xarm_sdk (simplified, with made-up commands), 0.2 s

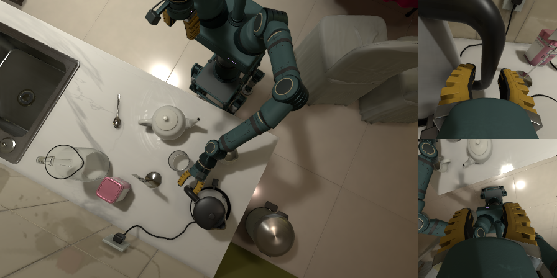R 415 35 494, 9 1 -100, 2 -100 -1, 50. L 787 296 107, 94 -3 -34, -3 -100 1, 42. Camera 708 344 1124, -13 -9 -99, -59 81 0
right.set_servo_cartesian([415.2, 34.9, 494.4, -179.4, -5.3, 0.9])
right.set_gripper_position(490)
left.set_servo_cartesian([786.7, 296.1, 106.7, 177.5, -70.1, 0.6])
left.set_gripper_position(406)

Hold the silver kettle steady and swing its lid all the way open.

right.set_servo_cartesian([443.0, 62.3, 465.1, -178.6, -12.1, 1.8])
right.set_gripper_position(468)
left.set_servo_cartesian([785.3, 296.7, 107.1, 177.7, -70.1, 0.5])
left.set_gripper_position(387)
